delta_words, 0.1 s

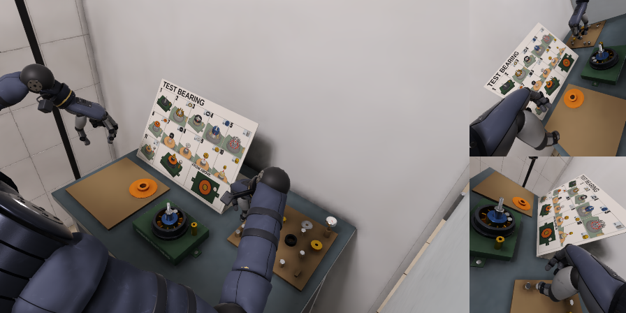R 54 652 586, 0 100 0, -43 0 90, 13, tips 15 27 125, 15 67 125, 6 43 74, -9 40 66, -22 40 59. L -370 554 759, 0 100 0, -94 0 -34, 47, tips 15 -16 125, 24 -78 126, 7 -78 125, -10 -40 66, -21 -39 59. Base. Camera 1568, 4 62 79, 100 -6 0

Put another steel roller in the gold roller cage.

R right 18 down 23 near 2 cw 4 close 1t500500500i500499500m500500500r500500500l500499501 L right 0 open 1t500500500i500501500m500500500r500500500l500500500 B500500500
